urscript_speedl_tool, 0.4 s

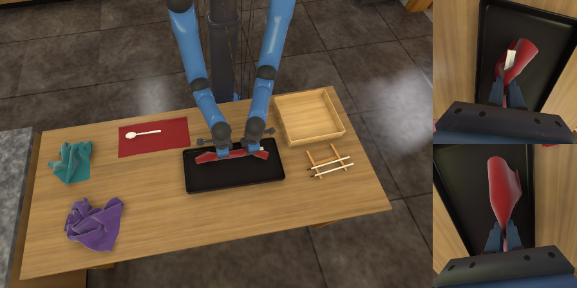R 2 1039 454, 0 100 0, -16 0 99, 13. L 131 1040 476, 0 100 1, 16 1 -99, 13. Base. Camera 1121, -2 90 44, 100 2 0

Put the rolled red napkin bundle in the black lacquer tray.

speedl(in_tool([-0.011, -0.033, 0.013, 0.00, 0.00, 0.00]), a=5) # right
rq_move(224) # right
speedl(in_tool([0.011, 0.034, 0.013, 0.00, 0.00, 0.00]), a=5) # left
rq_move(226) # left
set_base([0.000, 0.000, 0.000])
